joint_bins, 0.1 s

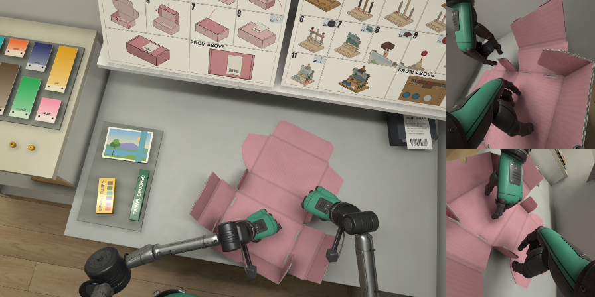R joints 72 29 -53 68 77 -75 -59, 632 -135 884, 19 -16 -97, 14 98 -13, 14, tips 15 27 125, 15 67 126, 7 44 74, -10 40 66, -21 39 60. L joints 51 24 -55 98 41 -67 12, 516 -22 817, 1 0 -100, -72 69 -1, 46, tips 15 -5 124, 15 -88 125, 7 -43 74, -10 -41 66, -21 -39 59. Torso joints 226. Base. Camera 369 44 2018, 27 12 -95, 40 -92 0

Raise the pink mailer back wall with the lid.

126 127 128 127 127 130 127 21 128 128 128 128 127 128 128 128 128 128 128 128 128 128 128 128 128 128 128 128 128 128 121 128 128 128 128 128 128 128 128 128 128 128 128 128 128 128 128 128 128 128
